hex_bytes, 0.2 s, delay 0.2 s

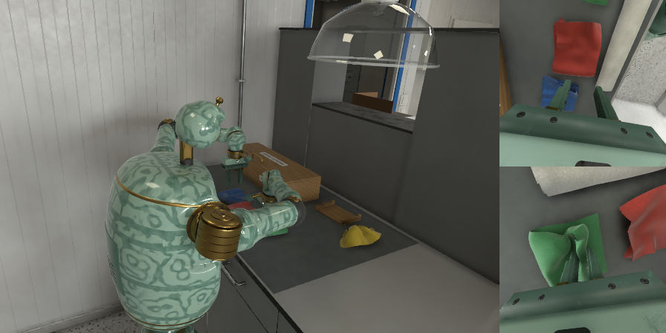R 96 719 1287, -9 99 14, -48 -17 86, 16. L -40 606 1443, 1 100 0, -87 0 -49, 44. Base. Camera 1644, 2 34 94, 100 -5 0

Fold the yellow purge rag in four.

8018087FE800800800C7D80080080080080080099A800800800
